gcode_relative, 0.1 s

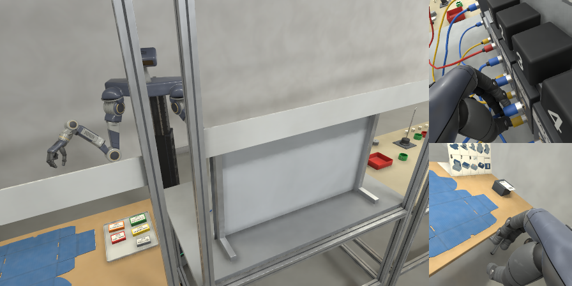R 409 -454 1102, 32 8 -94, 77 -60 21, 28, tips 15 25 124, 24 68 125, 6 68 125, -10 40 66, -21 39 59. L 445 759 975, 34 17 -92, 44 -90 0, 6, tips 12 -33 124, 23 -57 125, 6 -52 124, -10 -40 60, -21 -40 54. Base. Camera 1694 517 1917, -88 -6 -48, -5 100 -5

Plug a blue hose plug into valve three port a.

T1 G91 G1 X0.0 Y0.0 Z0.0 A0.0 B0.0 C0.0 S27.4
T2 G91 G1 X2.8 Y1.0 Z-0.1 A0.0 B0.0 C0.0 S0.0
T2 M100 (thumb) 1.3 -3.0 -2.0
T2 M100 (index) 0.0 1.4 -1.1
T2 M100 (middle) -0.8 1.8 -1.9
T2 M100 (ring) 0.1 0.0 -1.3
